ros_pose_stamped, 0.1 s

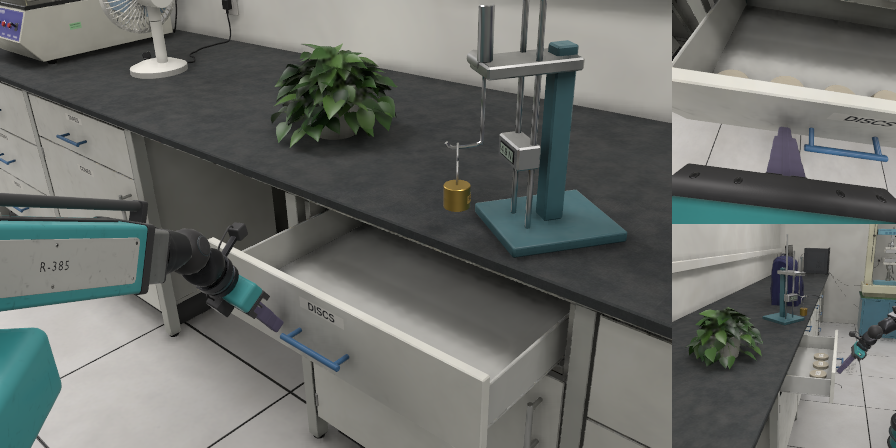R 613 -299 41, 41 -40 -82, -71 -71 0, 0. Camera -469 -459 792, 89 3 -45, 0 -100 -6
pose: {position: {x: 0.6127, y: -0.2993, z: 0.0412}, orientation: {x: 0.881, y: -0.365, z: 0.278, w: 0.114}}
gripper: {position: 0.0000}

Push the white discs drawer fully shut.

pose: {position: {x: 0.6179, y: -0.3043, z: 0.0411}, orientation: {x: 0.881, y: -0.366, z: 0.278, w: 0.113}}
